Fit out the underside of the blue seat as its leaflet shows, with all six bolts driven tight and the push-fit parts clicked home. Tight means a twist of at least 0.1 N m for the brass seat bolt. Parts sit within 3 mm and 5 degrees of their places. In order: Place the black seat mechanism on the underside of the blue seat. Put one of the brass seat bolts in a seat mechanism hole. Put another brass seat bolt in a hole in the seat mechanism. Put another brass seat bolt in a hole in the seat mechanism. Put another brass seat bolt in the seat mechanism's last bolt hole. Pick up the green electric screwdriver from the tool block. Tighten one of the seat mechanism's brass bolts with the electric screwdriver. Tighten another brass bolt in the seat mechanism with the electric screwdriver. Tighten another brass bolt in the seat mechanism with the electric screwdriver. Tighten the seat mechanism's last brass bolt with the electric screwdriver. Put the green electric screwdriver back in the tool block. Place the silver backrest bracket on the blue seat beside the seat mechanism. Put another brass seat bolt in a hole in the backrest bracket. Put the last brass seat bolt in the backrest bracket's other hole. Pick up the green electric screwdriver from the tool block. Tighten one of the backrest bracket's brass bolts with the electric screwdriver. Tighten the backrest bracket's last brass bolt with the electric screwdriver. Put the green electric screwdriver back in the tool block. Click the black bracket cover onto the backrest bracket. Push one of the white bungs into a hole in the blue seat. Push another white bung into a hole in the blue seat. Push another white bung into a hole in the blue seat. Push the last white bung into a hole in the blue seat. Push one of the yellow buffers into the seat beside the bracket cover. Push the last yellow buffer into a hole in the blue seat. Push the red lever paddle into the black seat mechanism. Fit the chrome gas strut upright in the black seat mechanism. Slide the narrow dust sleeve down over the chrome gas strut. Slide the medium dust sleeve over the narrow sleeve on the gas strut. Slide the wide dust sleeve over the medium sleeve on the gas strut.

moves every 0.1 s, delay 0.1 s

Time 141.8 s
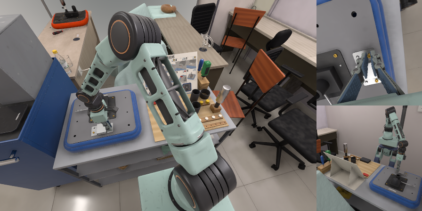C552 R429668339502600499524499403009e486535322

R501506501
R500504500
R500502500
hold
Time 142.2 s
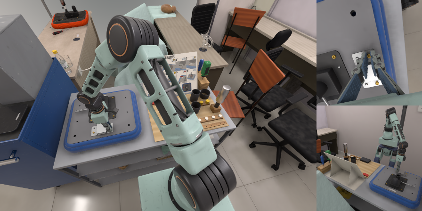C552 R429670339502600499524499403009e486536322

hold
R500500500
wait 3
R500500500500500500511
hold
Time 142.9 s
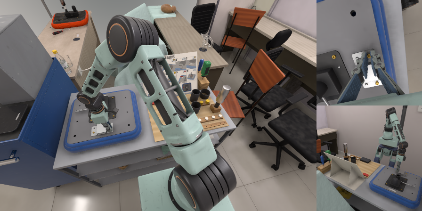C552 R430670339502600499524499403009e486536322

hold
hold
R500495500
R500483500
